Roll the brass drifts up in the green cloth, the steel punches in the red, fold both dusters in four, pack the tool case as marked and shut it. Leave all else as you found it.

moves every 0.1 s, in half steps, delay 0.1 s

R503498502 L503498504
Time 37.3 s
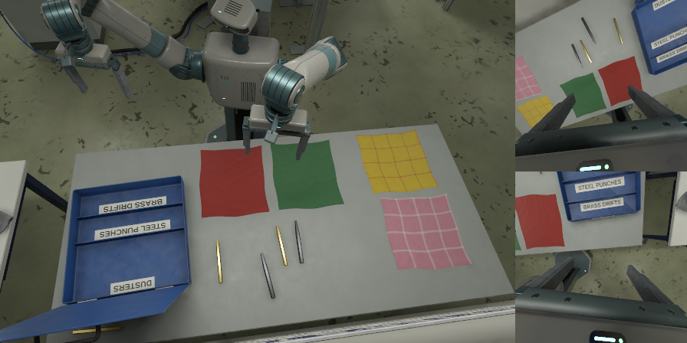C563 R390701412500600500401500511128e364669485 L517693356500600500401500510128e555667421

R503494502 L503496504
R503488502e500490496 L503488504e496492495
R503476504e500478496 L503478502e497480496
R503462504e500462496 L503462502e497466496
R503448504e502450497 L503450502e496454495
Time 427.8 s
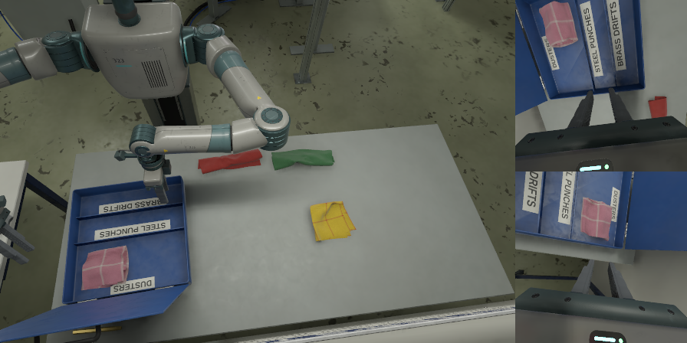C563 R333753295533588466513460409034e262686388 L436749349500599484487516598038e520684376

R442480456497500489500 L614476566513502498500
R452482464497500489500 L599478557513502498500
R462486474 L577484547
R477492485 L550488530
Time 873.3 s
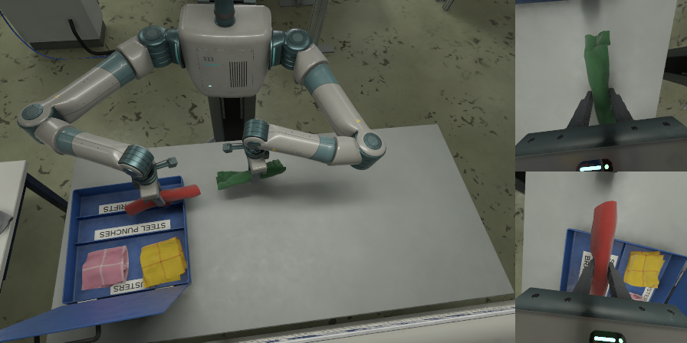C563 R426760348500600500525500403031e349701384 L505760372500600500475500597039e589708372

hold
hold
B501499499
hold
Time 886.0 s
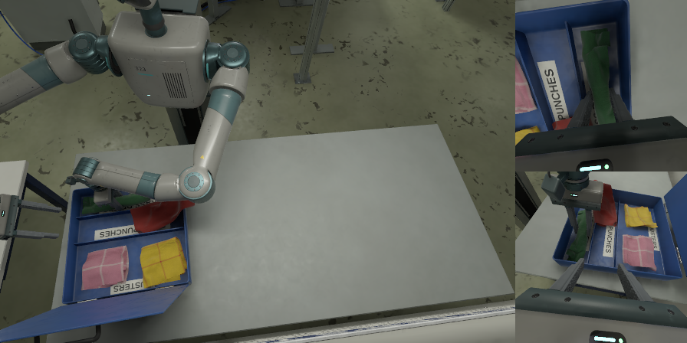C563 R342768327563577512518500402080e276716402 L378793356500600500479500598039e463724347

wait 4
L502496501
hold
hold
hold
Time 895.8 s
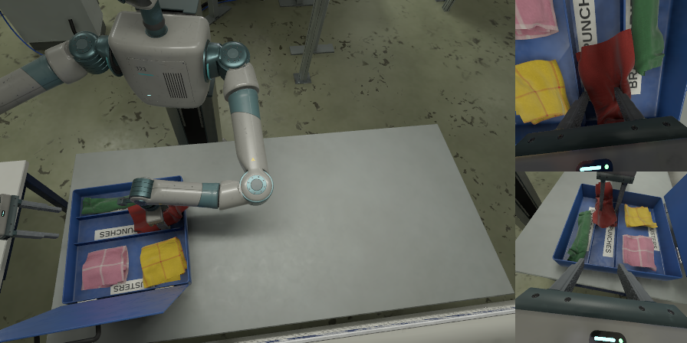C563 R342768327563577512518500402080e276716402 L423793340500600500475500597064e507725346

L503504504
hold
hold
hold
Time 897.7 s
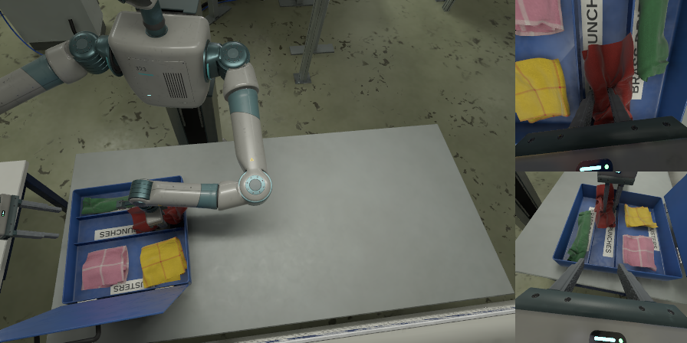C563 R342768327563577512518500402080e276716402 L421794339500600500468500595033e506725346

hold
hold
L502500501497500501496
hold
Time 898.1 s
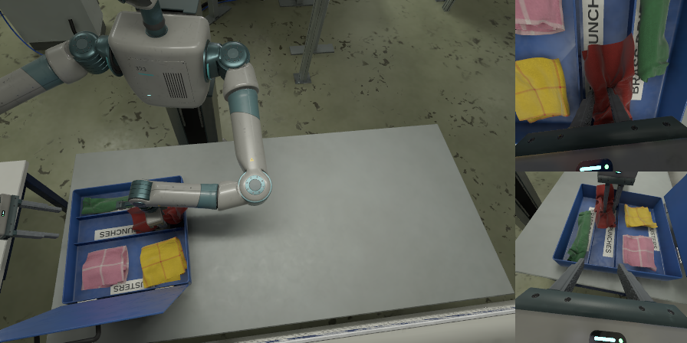C563 R342768328563577512518500402080e276716402 L421794339500600500467500594033e506726346

L502500501498500499504
hold
hold
hold
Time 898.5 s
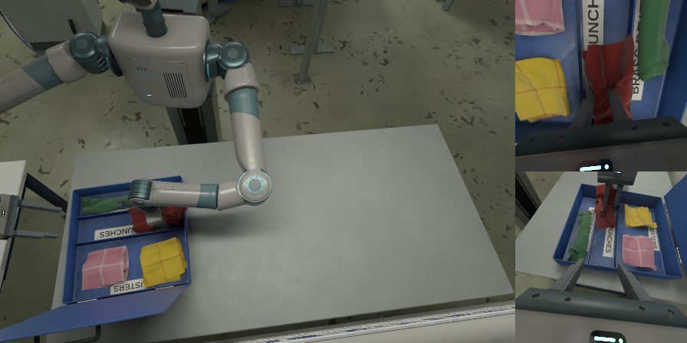C563 R342768327563577512518500402080e276716402 L421794339500600500467500594032e506725346

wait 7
L502496501
L502492501499500502500
L500488500
L499484502499500502504
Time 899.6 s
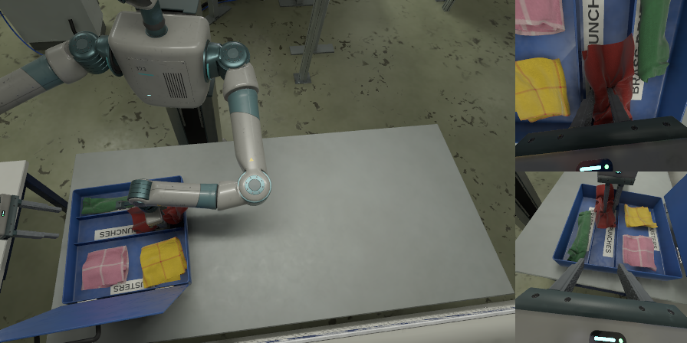C563 R342768327563577512518500402080e276716402 L421793339500600500467500594032e506725346

L499480502
L501476503500500500504
L501474503
L502470501500502500500
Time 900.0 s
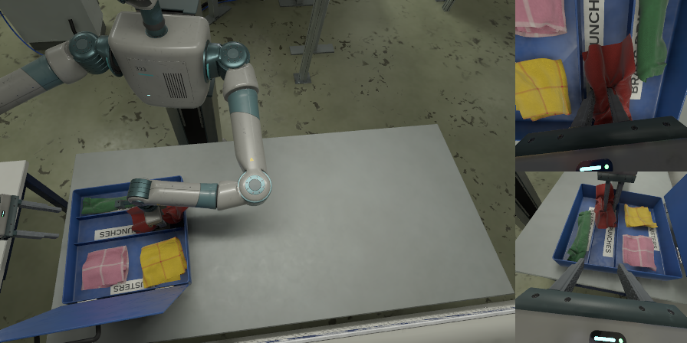C563 R342768327563577512518500402080e276716402 L421791339500600500467500594031e506724345

L500464500
L502458501499504502500
L501456503499506502500
L503456504500508500500
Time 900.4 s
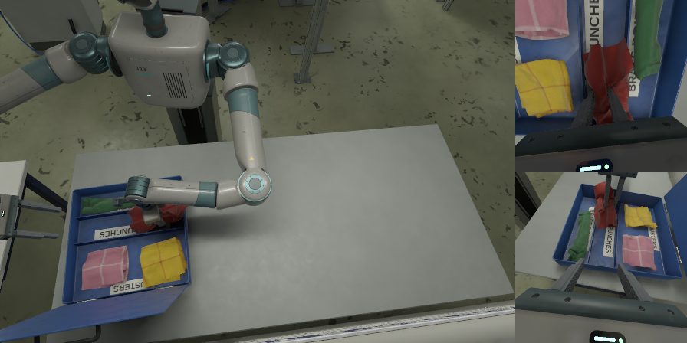C563 R342768327563577512518500402080e276716402 L421786339500600500468500595031e506721345

L503458502500508500500
L502458501
L502458501500506500500
L502458501500506500500
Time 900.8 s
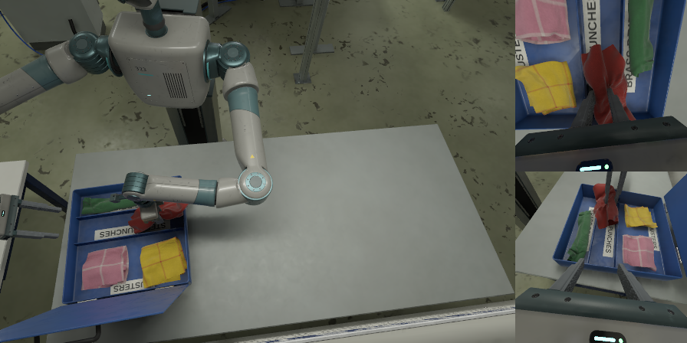C563 R342768327563577512518500402080e276716402 L421780339500600500472500596031e506717344

L503464504500506500500
L501470503
L501480503499504502500
hold
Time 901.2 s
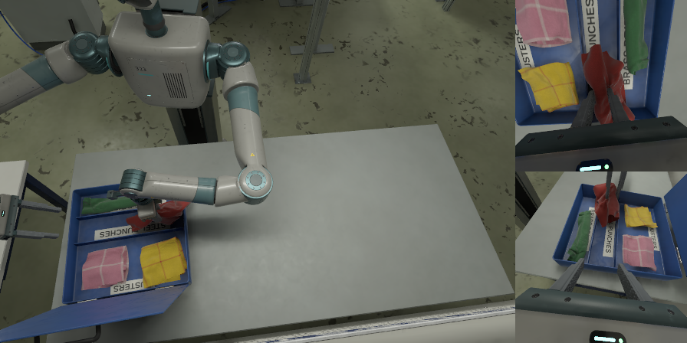C563 R342768327563577512518500402080e276716402 L421776339500600500474500597031e506715344

hold
hold
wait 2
L511492504
L521486507
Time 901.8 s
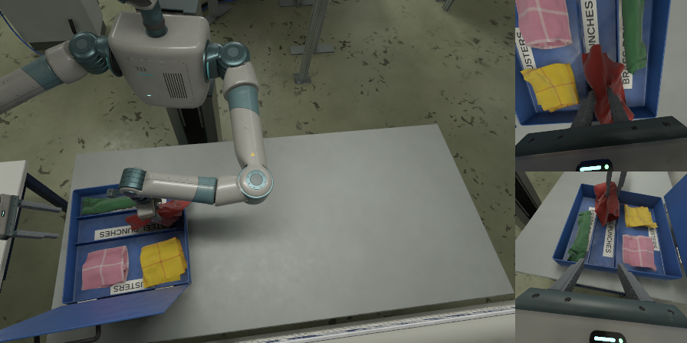C563 R342768327563577512518500402080e276716402 L421775339499600500475500597031e506715344

L533480511500502500500
L542476514500504500500
L548472517
L552472518501504498500
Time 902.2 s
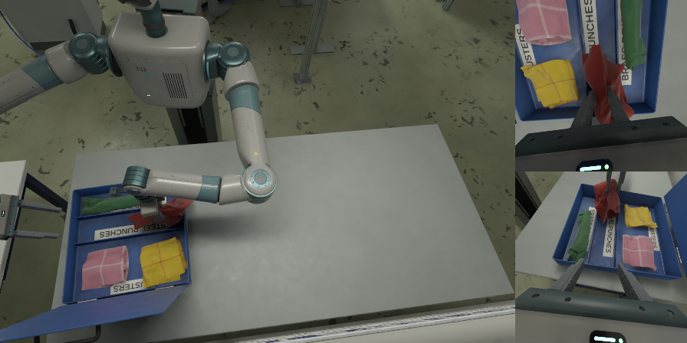C563 R342768327563577512518500402080e276716402 L425773340499600500476500597031e511713345

L553472520501504498500
L555476521501504498500
L560478529500504500500
L567482533500504500500
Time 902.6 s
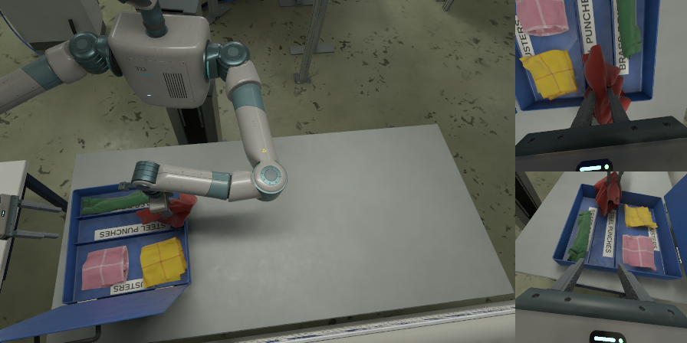C563 R342768327563577512518500402080e276716402 L433769343500600500478500598031e519711346

L572486540
L574492544500504500500
L575496546e569496529
L575496546e574494532
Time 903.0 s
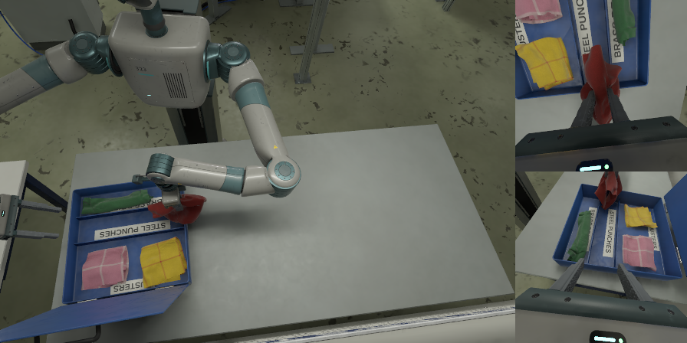C563 R342768327563577512518500402080e276716402 L444768348500600500480500598031e529711350

L575496546500502500500
L575496546502502501500
L573496545502504501500
L573496545
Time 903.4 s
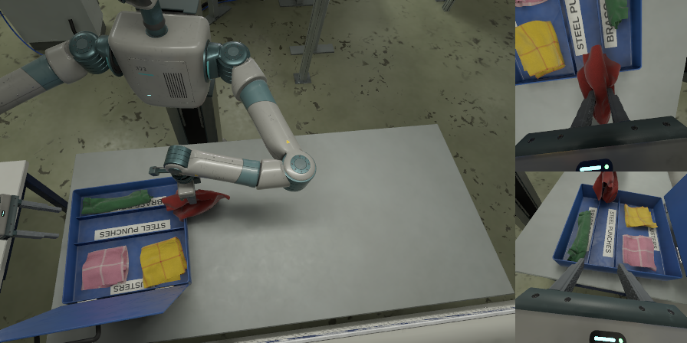C563 R342768327563577512518500402080e276716402 L455768355500600500481500598031e541710356

L573496545
L574496548501504498500
L575498546
L573500545
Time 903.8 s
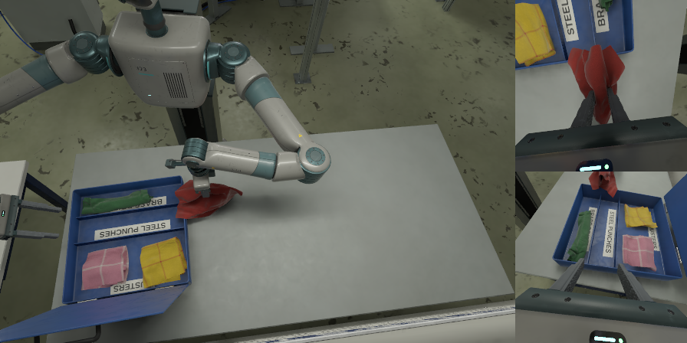C563 R342768327563577512518500402080e276716402 L466768361500600500483500599031e551710363

L566508534500504500500
L557516525500504500500
L546526512500506500500
L537532503500506500500
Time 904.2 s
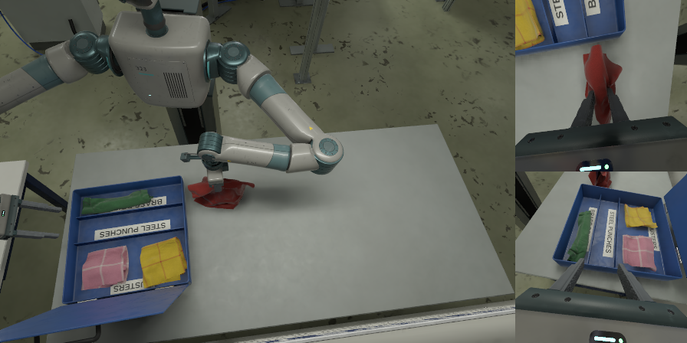C563 R342768328563577512518500402080e276716402 L475769366500600500485500599031e560711370

L530534492
L521536482
L516536475
L510534469
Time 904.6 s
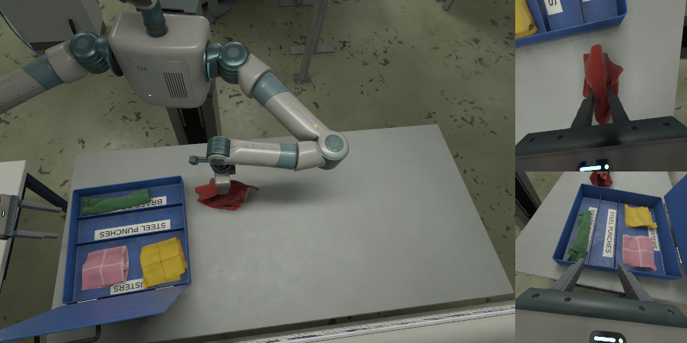C563 R342768327563577512518500402080e276716402 L480775365500600500487500599031e564714374

L507534467
L505532466
L505532466
L505532466
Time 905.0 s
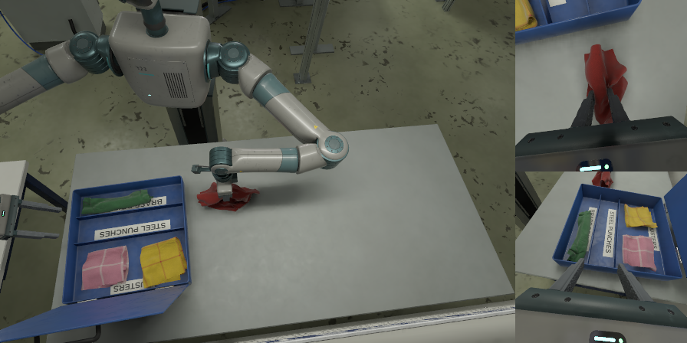C563 R342768327563577512518500402080e276716402 L481781359500600500487500599031e564717375

L506532464
L506534464
L506534464
L505532466
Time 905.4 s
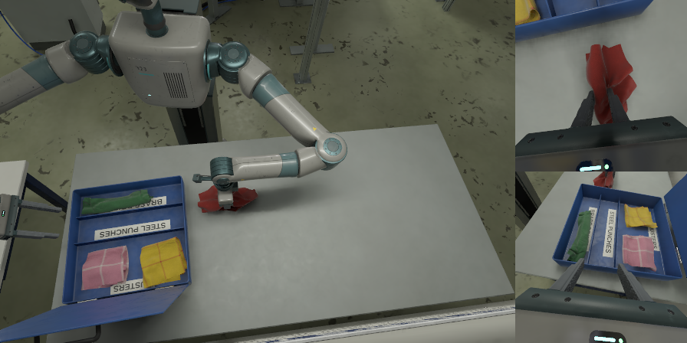C563 R342768327563577512518500402080e276716402 L482786354500600501487499599031e564719375

L505528471
L504524477
L504520481
L503516486
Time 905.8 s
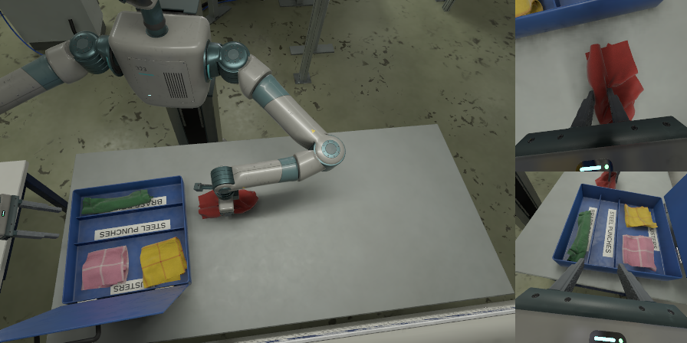C563 R342768327563577512518500402080e276716402 L482791349500600500487500599031e563722375

L504512489
L502508492
L502504497
hold
